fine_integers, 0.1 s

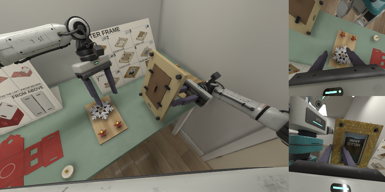R 379 -118 966, -39 87 28, 90 42 -6, 41. L 452 139 903, -32 -16 -93, -80 58 18, 80. Base. Head -4 52. Camera 146 -5 1286, 61 -4 -79, -7 -100 0
37850,-11803,96560,-7623,-11036,-9286,4108,45209,13858,90323,13008,-24553,-143,8002,0,0,0,-667,9066

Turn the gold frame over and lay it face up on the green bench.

37502,-12020,96340,-6503,-13532,-8999,2968,45387,14977,90061,11745,-26328,-21,8002,-5,5,3,-692,9056
